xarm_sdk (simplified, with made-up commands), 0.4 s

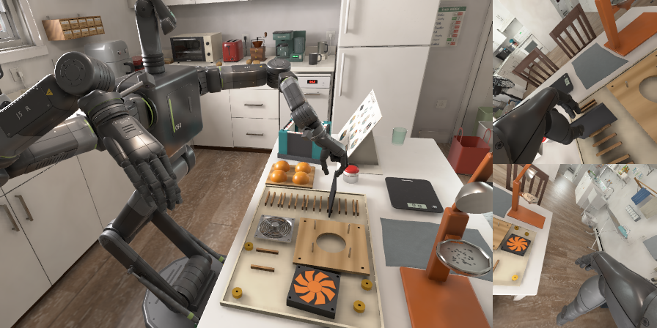R 276 -457 1159, 0 0 -100, 94 -35 0, 96, tips 15 -12 123, 21 106 124, 4 106 125, -13 107 122, -28 104 102. L 561 117 910, 0 0 -100, -100 -7 0, 20, tips 15 -29 125, 24 -64 125, 6 -64 126, -10 -40 66, -21 -39 60. Base. Camera 600 -839 1452, -31 83 -47, 95 32 -6
right.set_servo_cartesian([275.9, -457.0, 1158.9, 180.0, 0.1, 69.8])
right.set_gripper_position(850)
right.move_thumb(14.9, -12.0, 123.1)
right.move_index(21.1, 105.6, 124.2)
right.move_middle(4.0, 106.3, 125.3)
right.move_ring(-12.5, 106.7, 121.6)
right.move_little(-28.1, 104.4, 102.2)
left.set_servo_cartesian([560.6, 116.8, 910.1, 180.0, 0.1, -86.3])
left.set_gripper_position(173)
left.move_thumb(15.2, -29.3, 124.8)
left.move_index(24.0, -64.2, 125.4)
left.move_middle(6.3, -63.7, 125.7)
left.move_ring(-9.7, -39.9, 65.8)
left.move_little(-21.1, -38.9, 59.7)
base.move(0.0, 0.0, 0.0)

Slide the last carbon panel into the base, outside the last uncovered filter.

right.set_servo_cartesian([275.9, -456.9, 1158.9, 180.0, 0.1, 69.8])
left.set_servo_cartesian([559.1, 118.7, 910.6, 180.0, 0.0, -86.3])
left.set_gripper_position(175)
left.move_thumb(15.3, -28.9, 124.3)
left.move_index(24.1, -64.4, 125.7)
left.move_middle(6.3, -63.6, 125.7)
left.move_ring(-9.8, -40.8, 65.0)
left.move_little(-20.9, -38.8, 59.8)
base.move(0.0, 0.1, 0.0)
